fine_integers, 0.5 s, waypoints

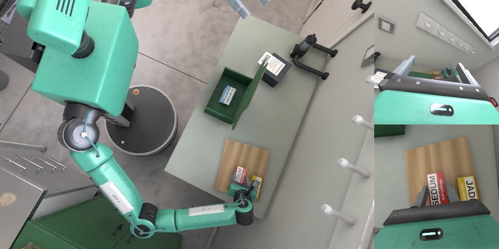R 684 -277 54, 5 58 -81, 100 -9 0, 47. L 530 194 525, 79 -58 -19, -49 -78 39, 110. Base. Camera 433 -272 1046, -4 18 -98, 98 21 0
68410,-27698,5351,-19591,-17884,-6275,4704,53048,19440,52467,20145,-2316,14572,11000,0,0,0

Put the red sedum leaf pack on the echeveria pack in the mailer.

55529,-12925,10661,-20601,-17011,-6528,4418,52965,19430,52498,20134,-2320,14590,11000,18,7,4
